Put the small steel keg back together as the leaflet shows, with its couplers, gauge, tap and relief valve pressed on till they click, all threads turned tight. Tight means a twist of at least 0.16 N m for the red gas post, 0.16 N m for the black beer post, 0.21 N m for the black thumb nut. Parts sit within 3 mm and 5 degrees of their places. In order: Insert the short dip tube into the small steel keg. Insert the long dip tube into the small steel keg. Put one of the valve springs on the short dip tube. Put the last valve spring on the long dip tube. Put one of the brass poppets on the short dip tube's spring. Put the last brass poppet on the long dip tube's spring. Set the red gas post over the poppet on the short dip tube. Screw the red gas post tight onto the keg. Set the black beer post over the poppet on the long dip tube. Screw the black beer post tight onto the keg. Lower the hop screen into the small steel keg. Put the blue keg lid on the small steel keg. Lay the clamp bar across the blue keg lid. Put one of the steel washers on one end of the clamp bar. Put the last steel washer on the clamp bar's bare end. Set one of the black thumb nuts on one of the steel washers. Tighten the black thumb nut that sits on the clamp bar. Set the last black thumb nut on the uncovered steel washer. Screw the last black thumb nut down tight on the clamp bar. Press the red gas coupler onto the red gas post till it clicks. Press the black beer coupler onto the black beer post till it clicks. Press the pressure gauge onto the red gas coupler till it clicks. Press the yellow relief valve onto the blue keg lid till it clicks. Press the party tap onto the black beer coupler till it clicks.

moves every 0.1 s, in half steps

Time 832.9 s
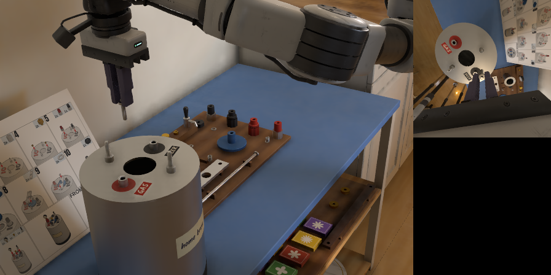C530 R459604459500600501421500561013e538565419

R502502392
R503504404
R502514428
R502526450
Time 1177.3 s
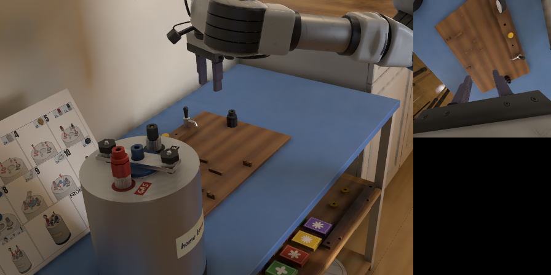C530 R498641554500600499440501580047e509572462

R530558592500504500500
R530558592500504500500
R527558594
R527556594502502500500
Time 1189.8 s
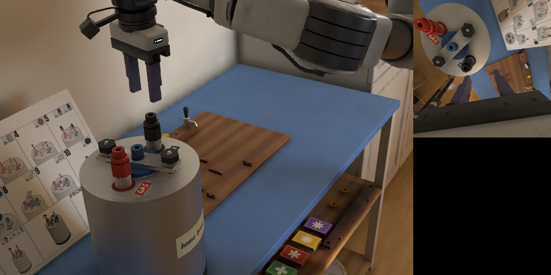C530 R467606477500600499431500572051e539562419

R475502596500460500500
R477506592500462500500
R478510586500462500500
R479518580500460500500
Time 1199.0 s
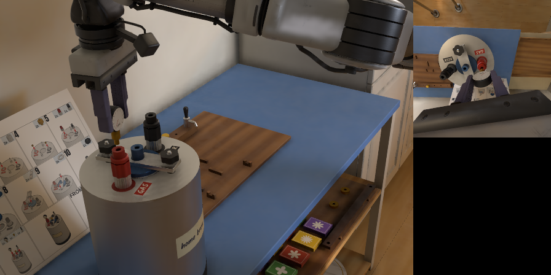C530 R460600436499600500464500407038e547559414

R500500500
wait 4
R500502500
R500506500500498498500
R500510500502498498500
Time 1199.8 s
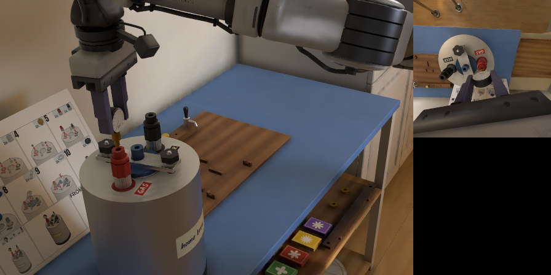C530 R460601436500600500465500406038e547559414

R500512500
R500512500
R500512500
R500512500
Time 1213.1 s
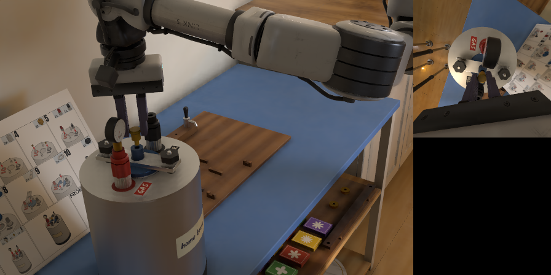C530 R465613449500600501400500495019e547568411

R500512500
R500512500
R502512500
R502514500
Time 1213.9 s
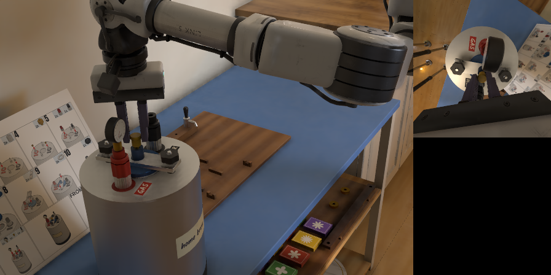C530 R465615449499600501400499495019e547569410

R500530500
R502528500
R502532500
R498502500500500498500
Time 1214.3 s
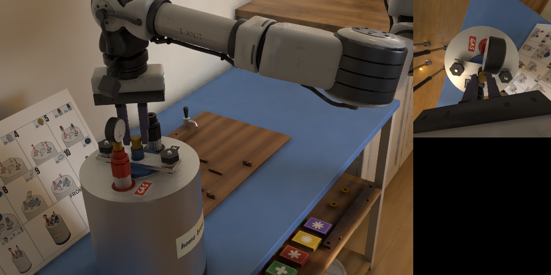C530 R465616449498600501400498495019e547570410

hold
R500502500
hold
hold
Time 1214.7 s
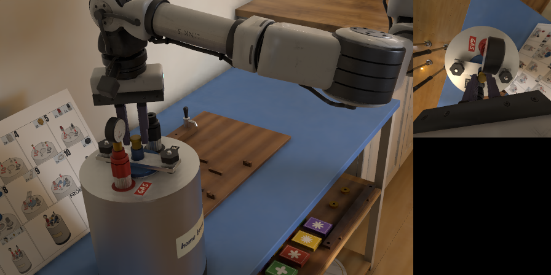C530 R465616449499600501400499495019e547570410

hold
R502500500500500498500
R502498500
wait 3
R502498500500500500510
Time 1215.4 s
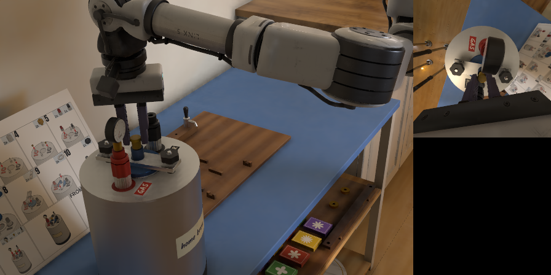C530 R465616449500600501400500495019e547570410

hold
hold
hold
R498488500
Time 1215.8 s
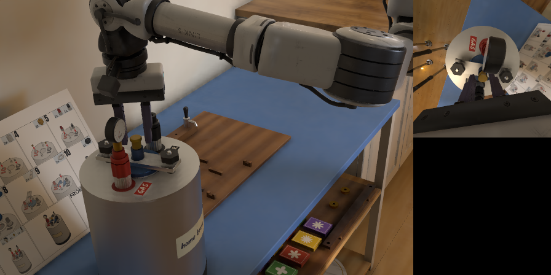C530 R465616449500600501400500495029e547570410

R498468500
R500440502
R500412502
R502406520500498500500
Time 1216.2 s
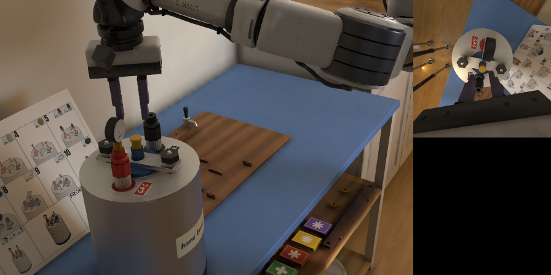C530 R465602450500600501400500495029e546564412

R504418553500494500500
R506448585498492498500
R508476604498488498500
R509496614500486500500
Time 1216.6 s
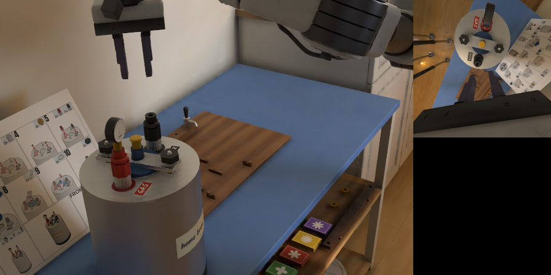C530 R467593468500600500401501488029e542556419

R509502616500486500500
R511508618500486500500
R509516616500486500500
R509526614500484500500
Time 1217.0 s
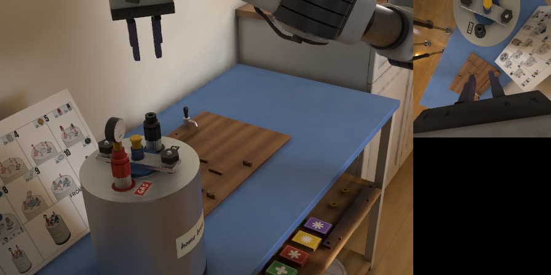C530 R469595492500600500402500478029e534554428

R509536612502482500500
R510546608502480500500
R508554602500480500500e450532547
R509562598500480502500e448540548
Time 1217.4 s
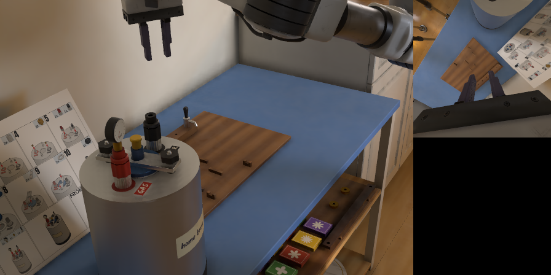C530 R471605514501600500407501464029e524556439

R507568595500480502500
R507568595500478500500
R507568595500478500500
R507570593500478500500
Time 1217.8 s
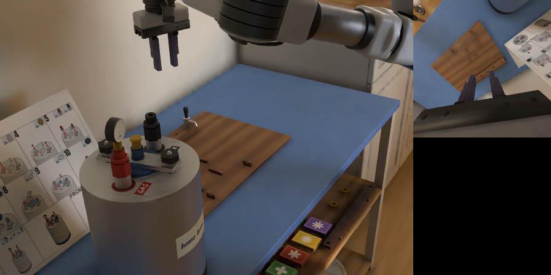C530 R473619534500600500413500450029e515562451

R507570593502478502500
R507568593502478502500
R509568594500480500500
R509570594500480500500
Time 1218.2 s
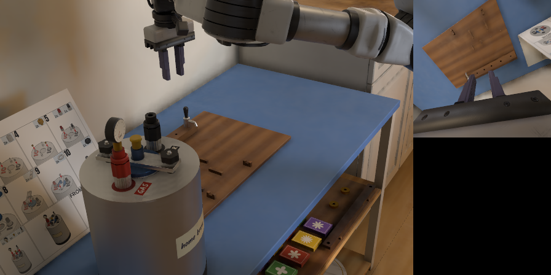C530 R475634553501600500422500437029e509568467

R507570593500478502500
R507568593500478502500
R507568595502478500500
R508570591502480500500
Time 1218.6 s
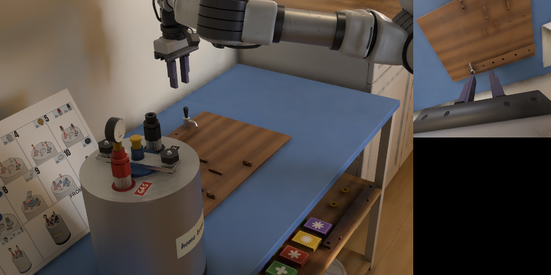C530 R477648573501600500433501426029e505576485

R506570585500480502500
R506566569500484502500
R503562547502490500500
R499552522502496500500
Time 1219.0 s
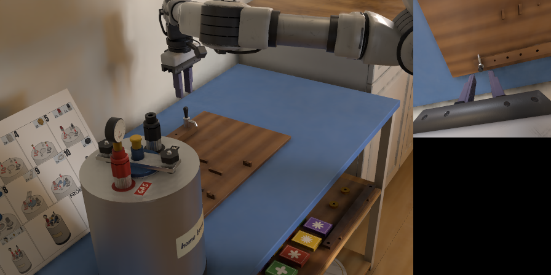C530 R478662585501600500441500419029e506584500

R499534510
R500518504
R500508500
hold
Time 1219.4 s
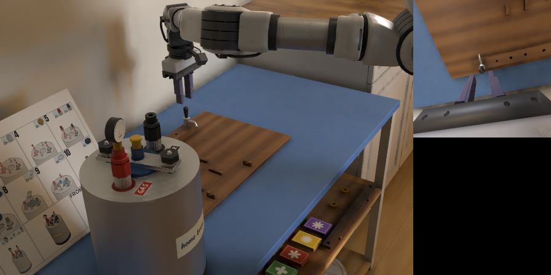C530 R479666586501600500441500419029e506587502

hold
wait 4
R500516500500496500500
R502534502500494500500
R502546502
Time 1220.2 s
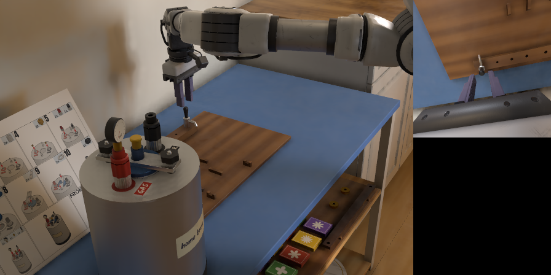C530 R479669586501600500443500418029e506589502

R500548502
R500550500
R502550500
R500542500
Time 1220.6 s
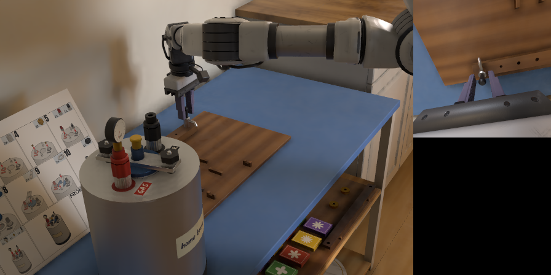C530 R479679586501600500443500418029e506594504

R500536500
R500524500
R500516500
hold
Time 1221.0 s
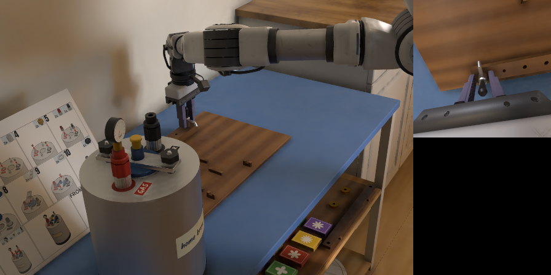C530 R479685586501600500443500418029e506598505

hold
hold
R500500500500500502471
hold
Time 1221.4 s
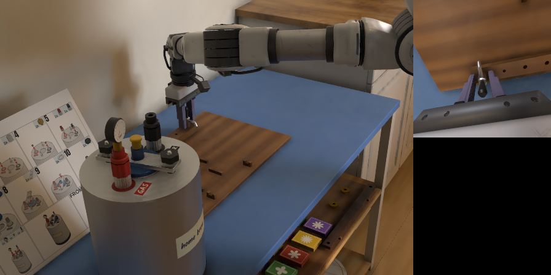C530 R479685586500600500443500418029e506598505

hold
hold
hold
hold
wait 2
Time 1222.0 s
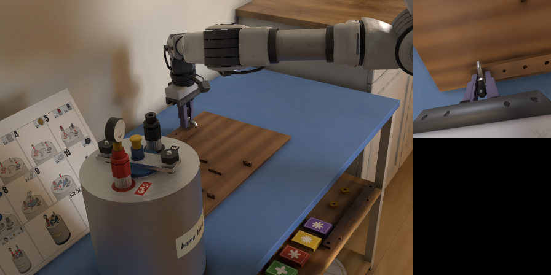C530 R479685586500600500443500418016e506597505

R500480498
R501458494
R498430480500498500500
R498416462500496498500
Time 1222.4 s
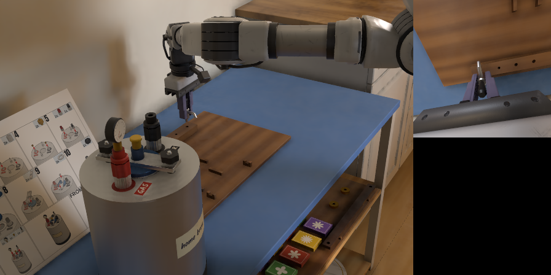C530 R479675584499600500444500417016e506593501

R497414439500496498500
R497420423500496498500
R496426415500494500500
R496428413498494500500
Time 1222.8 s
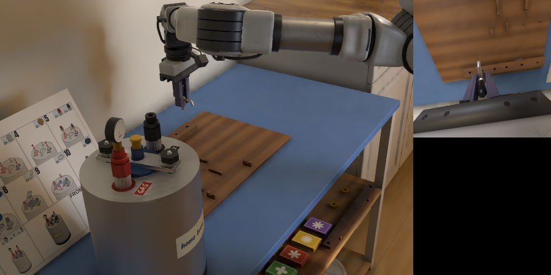C530 R478658568499600501447500415016e504581485

R494430411498494500500
R494428413498494498500
R496428411498494498500
R496428413500494498500
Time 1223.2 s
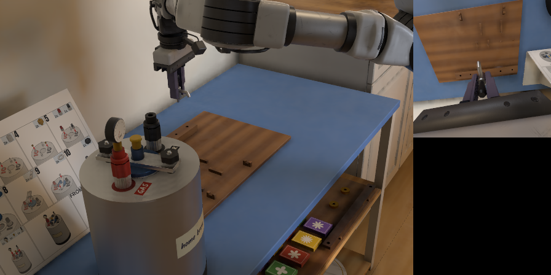C530 R476644550500600500450500413016e507571468

R496428413500494500500e529464423
R494428413498494500500
R494428413498494500500
R496428413
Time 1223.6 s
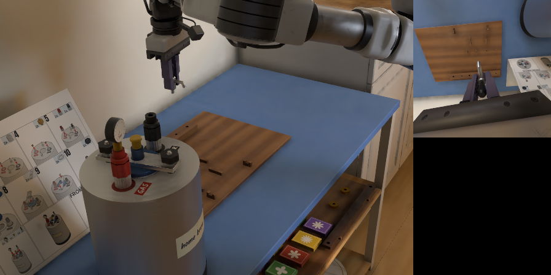C530 R475628532499600500454500411016e514563452

R496428413500494498500e538484434
R496428413500494498500e533500437
R494430413498494498500e537496442
R494432413498494500500
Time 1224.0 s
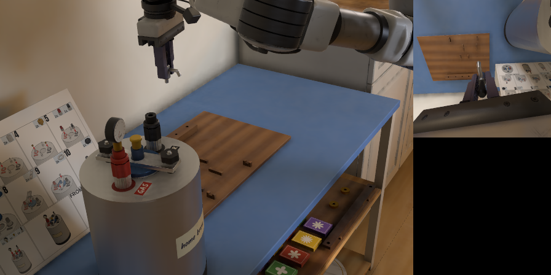C530 R474614514500600500457500410016e522561439

R494434409498494500500
R495440405500494500500
R495450401500494500500
R496460397
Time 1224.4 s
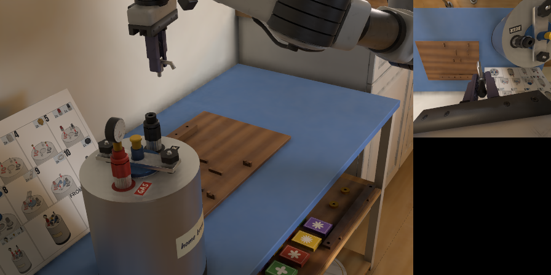C530 R472602494499600500461500408016e532556428

R494474393498496500500
R492486390498496500500
R494496399500496500500
R496502411500496500500
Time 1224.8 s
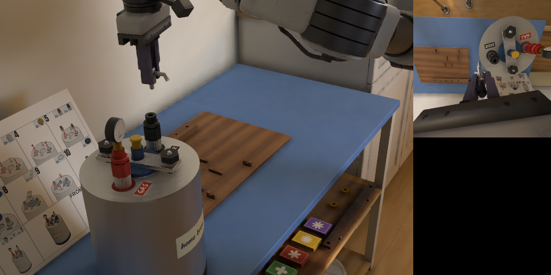C530 R471599472499600500464500407016e541557419

R498514433
R497526455
R499528478
R499520492
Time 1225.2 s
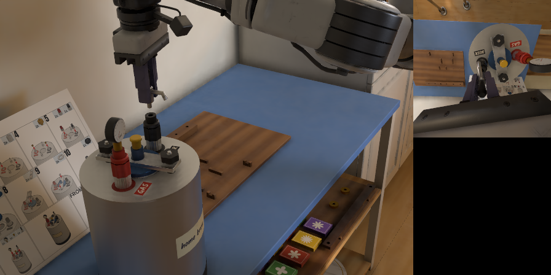C530 R470604464500600499464499407016e545560415

R500510498
hold
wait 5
R500502500
R500506502500498500500
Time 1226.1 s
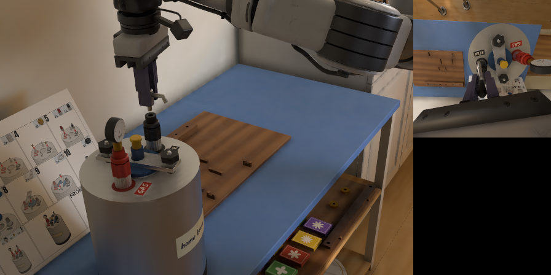C530 R470605464499600499464499407016e545560414

R500510502502498498500
R500512502
R500512500
R500512500
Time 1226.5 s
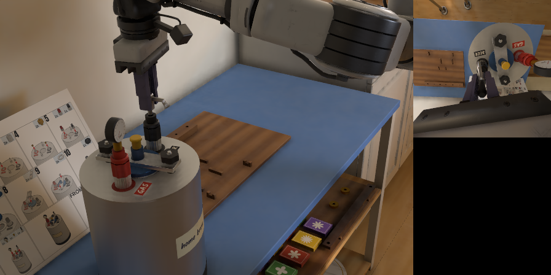C530 R470607464500600500465500406016e545562414

R500512500
R500512500
R500512500
R500512500
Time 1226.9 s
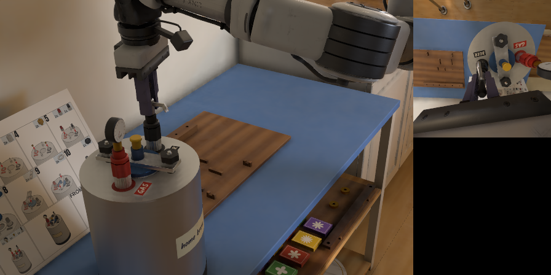C530 R470609464500600500465500406016e545563414

R500514500
R500518500
R500524500
R500526500
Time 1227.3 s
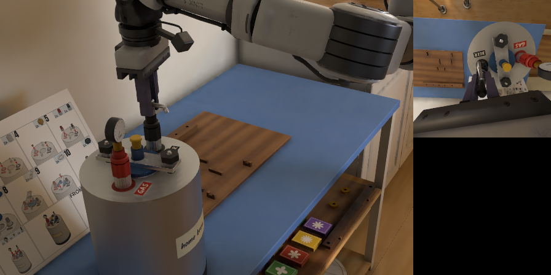C530 R470610464500600500465500406016e545563414

R498502500500500500500
hold
hold
hold
